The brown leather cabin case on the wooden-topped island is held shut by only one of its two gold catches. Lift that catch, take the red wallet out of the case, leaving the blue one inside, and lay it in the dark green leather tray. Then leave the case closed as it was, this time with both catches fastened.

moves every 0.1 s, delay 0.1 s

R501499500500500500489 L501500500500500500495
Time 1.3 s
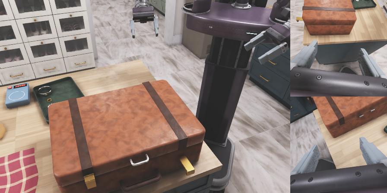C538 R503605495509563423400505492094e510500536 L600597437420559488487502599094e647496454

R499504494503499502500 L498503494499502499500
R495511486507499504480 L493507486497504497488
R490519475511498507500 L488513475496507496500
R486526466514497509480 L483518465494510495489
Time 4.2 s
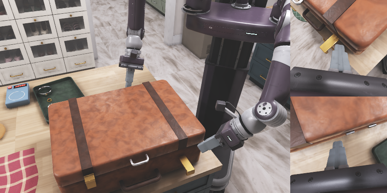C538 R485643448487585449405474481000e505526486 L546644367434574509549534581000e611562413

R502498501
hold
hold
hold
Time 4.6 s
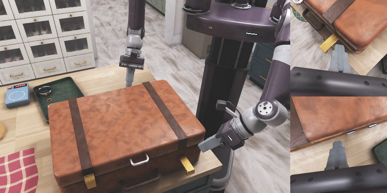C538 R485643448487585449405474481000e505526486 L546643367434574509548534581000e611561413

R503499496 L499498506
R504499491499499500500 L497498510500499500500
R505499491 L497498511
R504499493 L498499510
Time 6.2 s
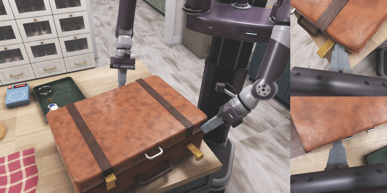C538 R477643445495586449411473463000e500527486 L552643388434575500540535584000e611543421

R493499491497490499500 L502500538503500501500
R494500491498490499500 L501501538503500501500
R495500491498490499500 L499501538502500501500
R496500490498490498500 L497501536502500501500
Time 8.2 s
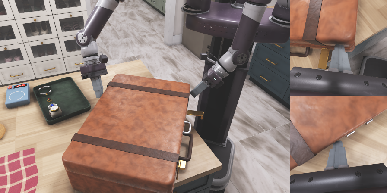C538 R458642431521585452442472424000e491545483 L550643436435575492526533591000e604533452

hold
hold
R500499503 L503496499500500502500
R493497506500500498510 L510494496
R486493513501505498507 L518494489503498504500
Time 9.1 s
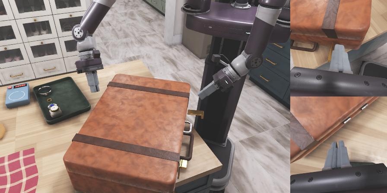C538 R452640438517586452429477434004e489543488 L556639426427567493516528595000e610533443

R502490533507528498534 L496487449516486508500
R504490535506528498500 L496488450515485503500
R505491537506529498513 L496490450515484500500
R506492536506528499500 L497491450514483497500
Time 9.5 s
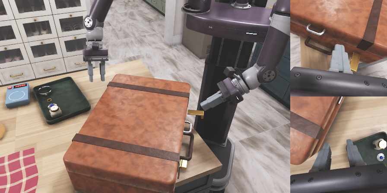C538 R453636450502590456409484463038e492528494 L553634407420560493497508600000e614535431

R507492537506528499513 L497492449512482494500
R508493537506529498500 L497493447508481492500
R509494536506529499513 L496494447504480492500
R511495536505529499500 L496494446499478493500
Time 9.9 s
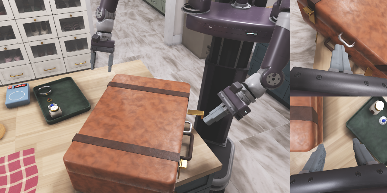C538 R455632468486594468401488509064e496517499 L551631381428568484468488594000e613534424

R512496536504528498512 L496493447494478494500
R513496535504529498500 L496493456492481496500
R514497532504528498505 L497494470492486499500
R512498526503523499500 L499496485494492500500
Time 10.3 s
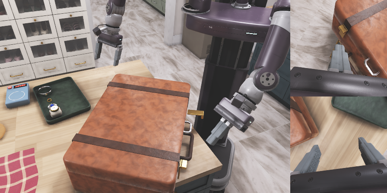C538 R459630483477596482414488550089e501512503 L549629358442572461441496580000e609537422

R510499518503516499500 L501498496
R506499509502508499500
R503500503
hold
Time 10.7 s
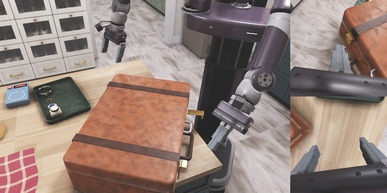C538 R463630491475597492429487570094e503510504 L548628354445569454435499576000e608540423

R501499500500500500500
hold
hold
R502499501
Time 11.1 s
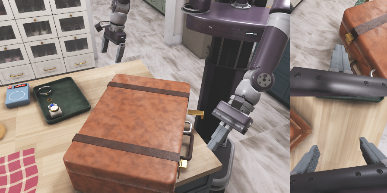C538 R463630491475597492429488570094e503510504 L548628354445569453435500576000e608540424

L501499501
L496500499
L488502496
L479504492
L470506488
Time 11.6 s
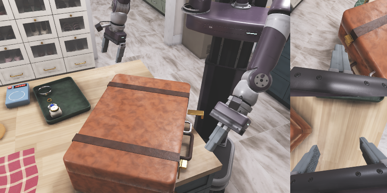C538 R463630491475597492429488570094e503510504 L545628353445569453435500576000e606542423

L468508487
L473511491500500500500
L480512494
L489513497
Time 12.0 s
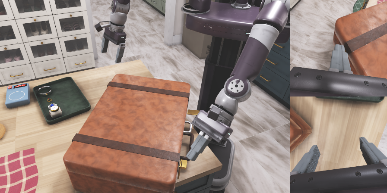C538 R462630491475597492429488570094e503510504 L532633349445570454435500576000e598551420

L496514499
L501513500
L502499501500500500510
L502501502500500500505
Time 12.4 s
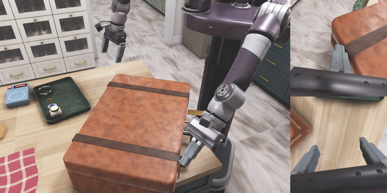C538 R463630491475597492429488570094e503509504 L529637348445570454435500576000e597559420

hold
hold
hold
L500499503
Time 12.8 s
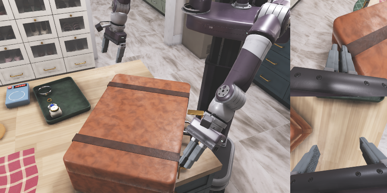C538 R463630491475597492429487570094e503510504 L529637347446570453435500576009e597559420

hold
L501499502
L499499503
L499502503
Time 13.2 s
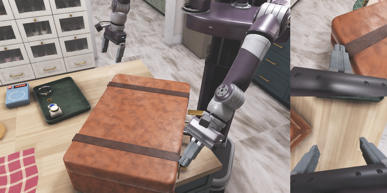C538 R463630491475597492429488570094e503510504 L529637348445570454435500576000e597560420

L501506503
L506509501500501500500
L512512500
L518516499
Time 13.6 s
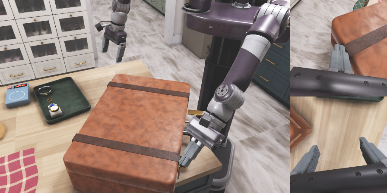C538 R463630492475597492429488570094e503510504 L529637348445569453435500576000e597560420

L522522499
L523529500
L524535500
L515529501
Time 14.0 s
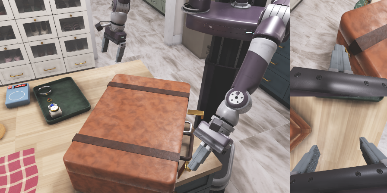C538 R463630492475597492429488570094e503510503 L535639346444568453435500576000e601561418

L512517502
L510503502498504498500e506495496
L512493501494507496507e506487495
R502498502 L513488501489512493500
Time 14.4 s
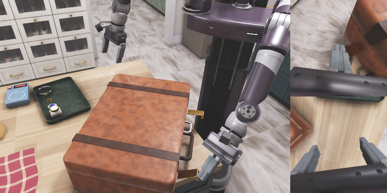C538 R463630491475597493429487570094e503510504 L543649344445569454437502578000e604564416

L511489503485518490504
R504498500 L507492506483521490500
L503494511482522490504
L502496516481522491500
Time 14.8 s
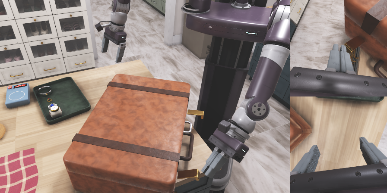C538 R463630491475597492429487570094e503509504 L546645345442567453459527587005e607560416

R501500501 L502497520481522492503
L504497523481523493500
L505497526481523494503
L504498528481522495500
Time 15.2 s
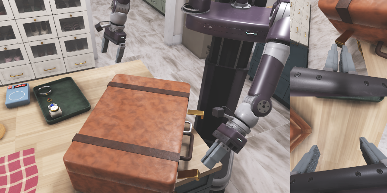C538 R463630491475597492429488570094e503510504 L547643353435561455494555583011e610559421

L503498530480522496500
L502497532479522497500
L501496533479522498504
L499496533478521498500
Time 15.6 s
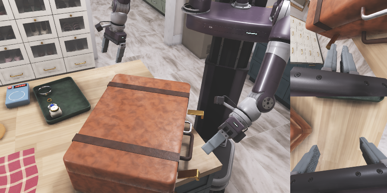C538 R463630491475597492429488570094e503510504 L548642365425552460522578559014e615560428

L498495533477520498500
L497493534477520498500
L497492533477519499503
L497493528480516499500
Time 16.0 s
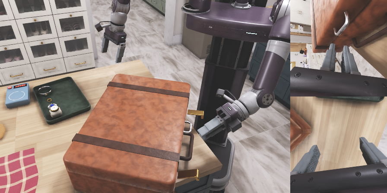C538 R463630491475597492429488570094e503510504 L547640380415542468538590520018e618560434

L497495522485512499500
L498498514491507500500
hold
L501499502500501500500
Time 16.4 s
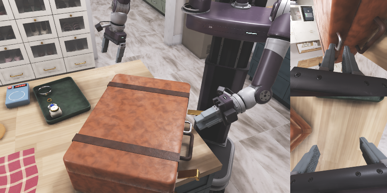C538 R463630491475597492429488570094e503510504 L546637389411536474540591491021e619560438

L501499501500501500500
hold
hold
L497501498
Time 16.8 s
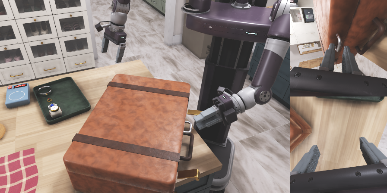C538 R463630491475597492429488570094e503510504 L545638389410536475540591490021e619560438

L492505495
L489507494
L489506495499499501500
L491504497
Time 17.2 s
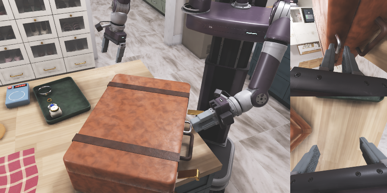C538 R463630491475597492429488570094e503510504 L542640387410536475539591490021e617564436

L494502499
L497500499
hold
hold
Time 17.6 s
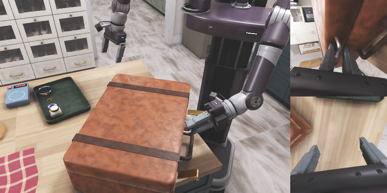C538 R463630491475597492429488570094e503510504 L538641386410535474539592490021e615567436

L501500500500500499479
hold
hold
hold
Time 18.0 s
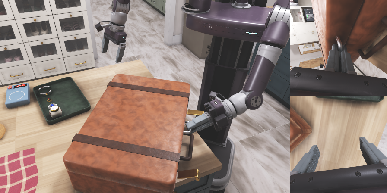C538 R463630491475597492429488570094e503510504 L538641386410535474539592490008e615566436

L502502501500500500500
hold
hold
L501495501500500499500
L500487501
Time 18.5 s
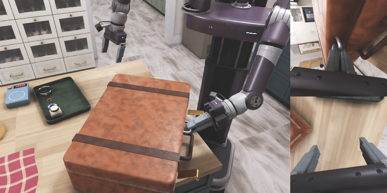C538 R463630491475597492429488570094e503510504 L538641386410535474539592490008e615567436

L498475502500501499500
L496464502499502499500
L492456503499502499500
L488450503499502499500
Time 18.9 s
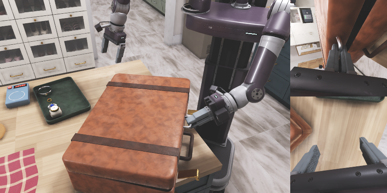C538 R463630491475597492429488570094e503509504 L537633386411539475542590490008e615557437

L483448504499502499500
L480448504499502499500
L476450505500502499500
L472451506500502499500
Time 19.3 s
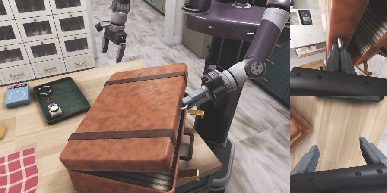C538 R463630491475597492429488570094e503510504 L532612388413543477546588489008e614541442

L469453506500502499500
L467456507500502499500
L463458508500502498500
L461461508500502498500
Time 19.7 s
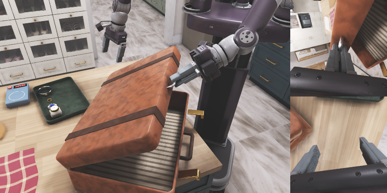C538 R463630491475597492429487570094e503510504 L520593391414546479549586488008e610528444

L459464509501502498500
L457466509501502499500
L455470510501502499500
L453473510500502498500
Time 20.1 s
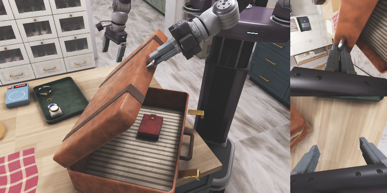C538 R463630492475597492429487570094e503510504 L505577395416550482553584487008e601519445

L452477510500502498500
L453480510501502499500
L460486509501502499500
L470491506
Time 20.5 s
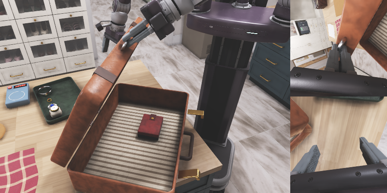C538 R463630492475597492429487570094e503510504 L485566400417554484556581486008e589519445

L484497503
L495500500
hold
hold
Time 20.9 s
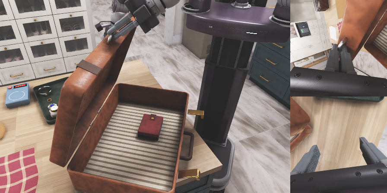C538 R463630492475597492429488570094e503510504 L478563402417555486556581485008e585525445

R511498498497496499500
R525497496493492497500
R539496493490488496500
R549496490488485496500
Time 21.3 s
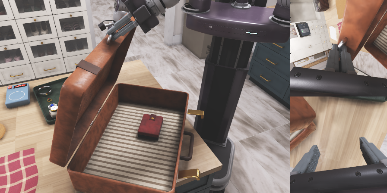C538 R468629491478596486425492566094e507509506 L477563402417555486556581485008e585525445

R552495486487483497500
R552496482487483498500
R550498477487483499500
R546500472488483500500
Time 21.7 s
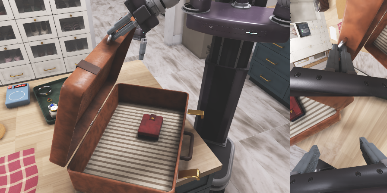C538 R490627485487592464411506546094e520509511 L477563402417554486556581485008e584525445

R540503465489485501500
R534507459491487501500e506513482
R526511454493490502500e503516476 Le501500500
R518514452494493503500e505521474 Le500500501
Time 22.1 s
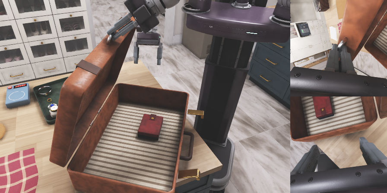C538 R507629470496586448403510524094e527513507 L477563402417554486556581485008e584525445

R511516453495496503500e502522470
R507519454497499503500
R503520453498501503500
R501521454499502503500
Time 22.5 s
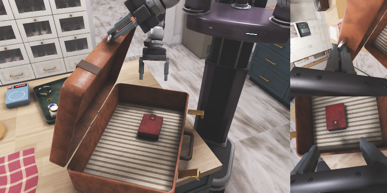C538 R512637449495582443402506517094e528523494 L477563402417554485556581485008e585525446

R499523455499504503500
R498523457500506503500
R498520466501505503500
R499514475500504502500
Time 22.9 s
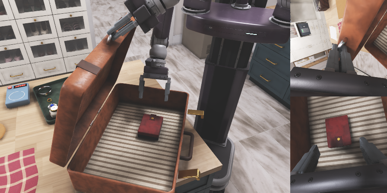C538 R511648430489582444403502522094e532535482 L477563402417554485556581485008e584525446

R500507487500503501500
hold
R500499499
R500499499
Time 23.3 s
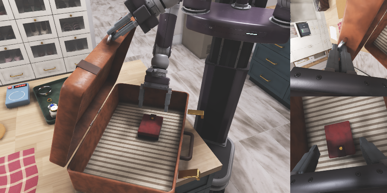C538 R510652423485582445403500526094e534540478 L477563402417554485556581485008e584525446

hold
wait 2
R500500499
hold
hold
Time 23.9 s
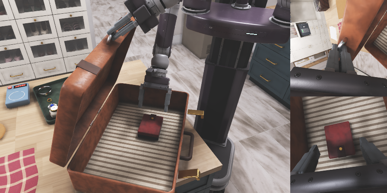C538 R510652423485582445403500526094e533541478 L477563402417554486556581485008e584525446

hold
R500510497500499500500
R500520493500498500500
R499521491500498500500
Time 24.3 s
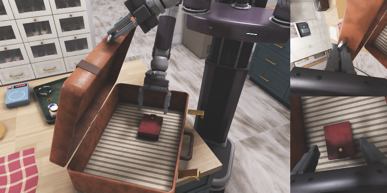C538 R510654422486582445403500525094e533542477 L477563402417554485556581485008e584525446

R499518491
R499515491
R499512492
R499509493
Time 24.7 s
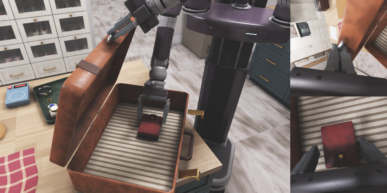C538 R509663418487582445403500524094e531551474 L477563402417554485556581485008e584525446

R500506495
R500503498
hold
R500499500
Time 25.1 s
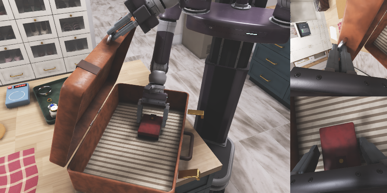C538 R509666416487582445403500524094e531555472 L477563402417554486556581485008e584525446

R501499500500500500476
R501499500
hold
hold
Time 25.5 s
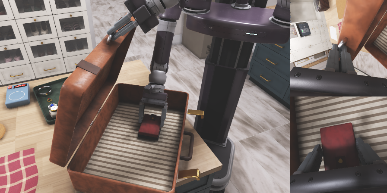C538 R509666416487582444403500524078e531555472 L477563402417554486556581485008e584525446

hold
hold
R501491500
R501482500
R502473503499500500500
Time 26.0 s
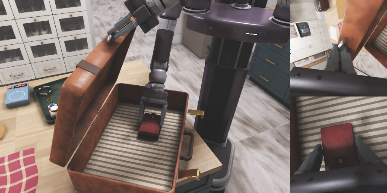C538 R509663416487582444403500524076e531553473 L477563402417554486556581485008e584525446

R503466507
R506463517498500500500
R510463528496500499500e504463521 Le500500500
R509465536495500499500e501463522 Le501500500
